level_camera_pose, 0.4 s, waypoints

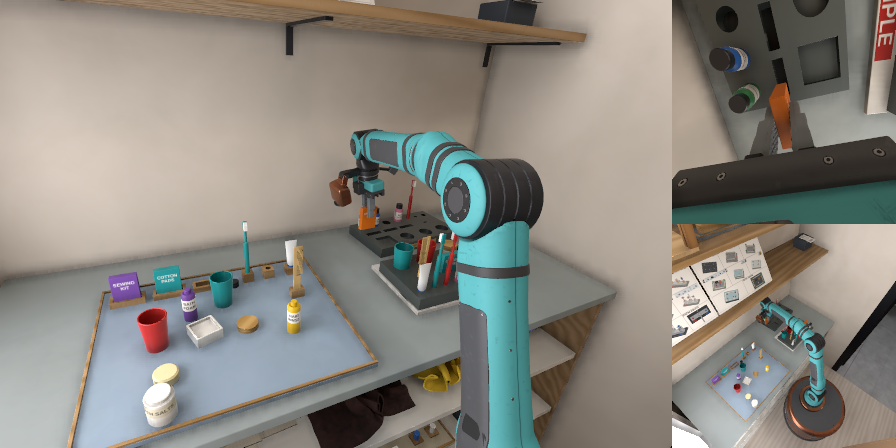R 130 443 1058, 12 99 6, 49 0 -87, 15. Camera 557, 2 42 91, 100 -5 0
R532611515512599506549500413015

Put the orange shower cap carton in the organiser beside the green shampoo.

R540615519512599507549500413013
